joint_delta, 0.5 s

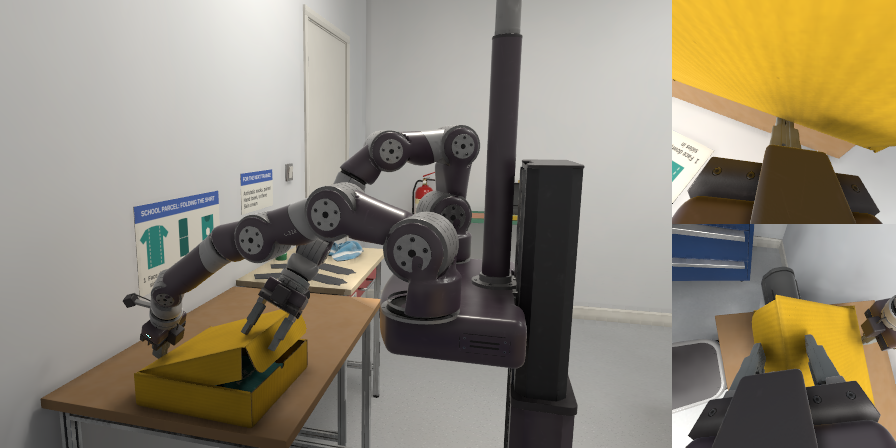R joints -28 -7 88 69 -70 -16 7, 416 66 160, 37 50 -78, 91 -3 42, 58. L joints -8 71 27 28 -145 -30 -26, 692 40 80, 42 -35 -84, 18 94 -30, 0. Torso joints 762. Base. Camera -45 1015 580, 29 -94 -16, -96 -29 0

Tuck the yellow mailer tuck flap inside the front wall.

R499493550457586500403496 L500498501503498497502505 T498 B500500500
